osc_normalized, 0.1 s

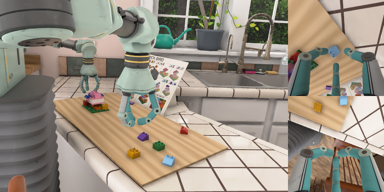R 451 -268 194, 0 0 -100, 30 -96 0, 12, tips 0 -14 133, 12 7 133, -12 7 133. L 328 553 62, 0 0 -100, -25 97 0, 49, tips 0 32 147, 28 -16 146, -28 -16 146. Base. Camera 345 -838 442, 21 94 -28, 98 -20 5

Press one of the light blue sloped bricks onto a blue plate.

[0.000, 0.000, 0.000, 0.000, 0.000, 0.000, 0.83, 0.000, 0.000, 0.000, 0.000, 0.000, 0.000, 0.000, 0.000, 0.000, 0.000, 0.000, 0.000, 0.000, 0.000, 0.000, 0.32, 0.000, 0.000, 0.000, 0.000, 0.000, 0.000, 0.000, 0.000, 0.000, 0.000, 0.000, 0.000]
